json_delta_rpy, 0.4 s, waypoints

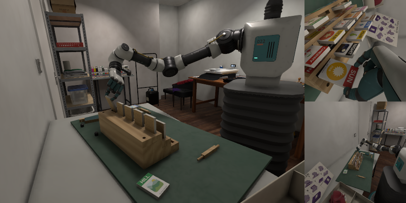R 516 -560 198, 58 -17 -80, 16 98 -10, 34, tips 16 13 124, 15 79 125, 6 45 62, -10 43 56, -22 42 51. Base. Camera 955 73 387, -74 -61 -29, -63 77 -4

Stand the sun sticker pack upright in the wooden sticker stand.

{"arm": {"position": {"x": 3.2, "y": 1.2, "z": -4.1}, "rotation": {"roll": 0.6, "pitch": -0.2, "yaw": -0.5}, "grip": 0.20, "thumb": {"thumb_x": 1.0, "thumb_y": 15.8, "thumb_z": -2.0}, "index": {"index_x": 1.3, "index_y": -14.3, "index_z": -1.9}, "middle": {"middle_x": 0.0, "middle_y": -0.1, "middle_z": 0.5}, "ring": {"ring_x": -0.3, "ring_y": -0.5, "ring_z": 0.4}, "little": {"little_x": 0.4, "little_y": 0.0, "little_z": 0.1}}}
